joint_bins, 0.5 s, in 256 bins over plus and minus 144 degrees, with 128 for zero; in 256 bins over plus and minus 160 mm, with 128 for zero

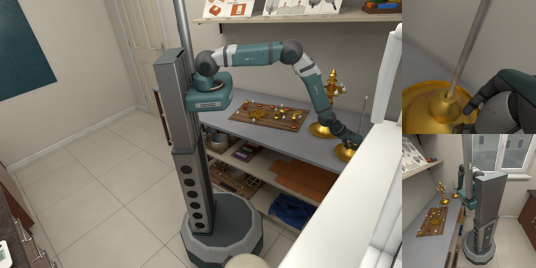R joints 2 81 76 -19 30, 710 8 64, 14 29 -95, 91 -42 1, 8, tips 15 31 125, 15 65 125, 7 44 74. Torso joints 810. Base. Camera 244 -1036 865, -21 82 -53, 98 15 -15

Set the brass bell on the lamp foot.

128 126 132 127 122 26 128 128 128 128 123 128 128 128 128 128 128 128 128
